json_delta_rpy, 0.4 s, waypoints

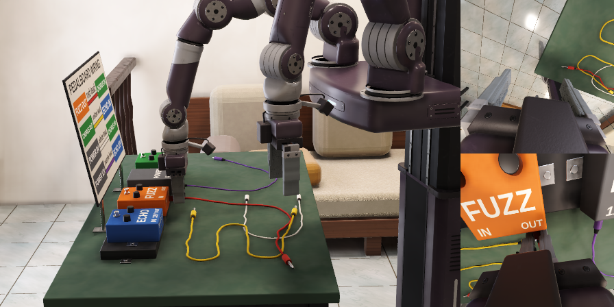R 469 -190 46, -2 0 -100, -21 -98 0, 12. L 334 342 250, 0 0 -100, 0 -100 0, 94. Base. Camera 686 1648 703, -18 -94 -28, -98 20 -3

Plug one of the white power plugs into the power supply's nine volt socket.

{"right": {"position": {"x": 4.0, "y": -1.0, "z": 1.7}, "rotation": {"roll": -0.3, "pitch": -1.9, "yaw": -0.2}, "grip": 0.00}, "left": {"position": {"x": 4.4, "y": -1.3, "z": -1.0}, "rotation": {"roll": 0.1, "pitch": 0.3, "yaw": 0.0}}, "base": {"forward": 0.6, "left": -0.1, "turn_left": 0.0}}
